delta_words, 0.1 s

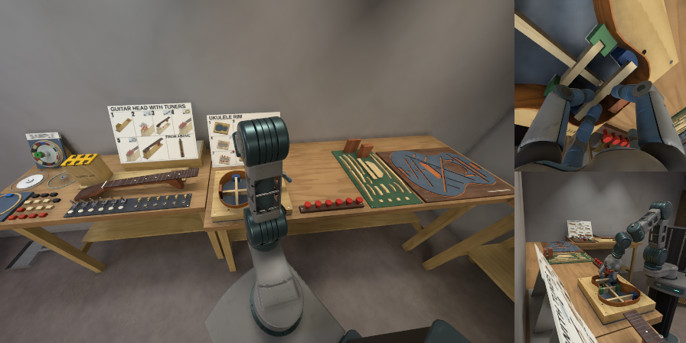R 65 615 558, 33 94 7, 94 -34 9, 100, tips 0 -26 158, 37 0 158, 0 93 158, -9 0 158. Base. Head -37 43. Camera 693, 0 68 73, 100 0 0

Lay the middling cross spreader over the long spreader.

R right 4 down 3 away 2 tipnear 1 tipleft 7 close 15t500509497i500500500m500499500r499500501 B500500500
